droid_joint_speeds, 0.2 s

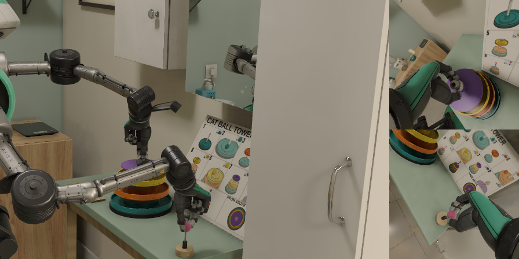R joints 32 47 -11 86 71 -74 -38, 547 -346 85, -1 0 -100, 74 67 -1, 18, tips 14 29 124, 23 62 125, 6 62 125, -10 43 56, -22 41 51. L joints 102 0 -102 67 75 -110 140, 539 8 170, 1 0 -100, -23 -97 -1, 30, tips 15 -22 124, 24 -67 126, 6 -67 125, -10 -40 66, -22 -39 59. Torso joints 239. Base. Camera -14 -1717 696, 37 90 -24, 93 -37 5

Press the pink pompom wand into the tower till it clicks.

[0.00, 0.00, 0.00, 0.01, -0.01, 0.00, 0.01, 0.97, 0.000, 0.000, 0.000, 0.000, 0.000, 0.000, 0.000, 0.000, 0.000, 0.000, 0.000, 0.000, 0.000, 0.000, 0.000, 0.18, 0.54, -0.11, 1.07, -0.51, 0.67, -1.05, 0.86, 0.005, -0.018, -0.005, -0.004, 0.009, -0.004, 0.001, 0.006, -0.004, 0.000, 0.000, -0.011, 0.004, 0.000, -0.010, 0.000, 0.000, 0.000, 0.00]
